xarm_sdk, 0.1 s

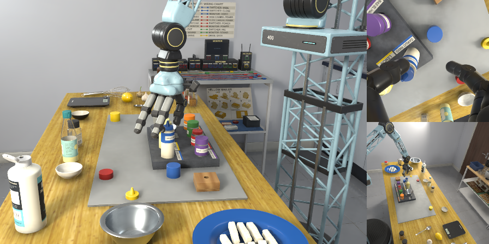R 708 104 1075, -1 1 -100, 87 50 0, 61, tips 0 -43 169, 30 123 159, 0 42 171, -30 124 157. Base. Camera 1219 1116 1455, -46 -83 -31, -88 48 2
arm.set_servo_cartesian([708.5, 103.7, 1074.7, -179.8, -0.7, 119.9])
arm.set_gripper_position(343)
arm.move_thumb(0.0, -43.1, 168.8)
arm.move_index(30.3, 122.6, 158.9)
arm.move_middle(0.0, 41.6, 171.0)
arm.move_ring(-30.3, 124.4, 156.9)
base.move(0.0, 0.0, 0.0)

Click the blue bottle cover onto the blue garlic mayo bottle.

arm.set_servo_cartesian([710.7, 130.7, 1025.5, -180.0, -0.3, 110.9])
arm.set_gripper_position(345)
arm.move_thumb(0.0, -43.4, 168.8)
arm.move_index(30.3, 125.4, 156.2)
arm.move_middle(0.0, 41.8, 171.1)
arm.move_ring(-30.3, 123.6, 157.6)
base.move(0.1, 0.0, 0.0)
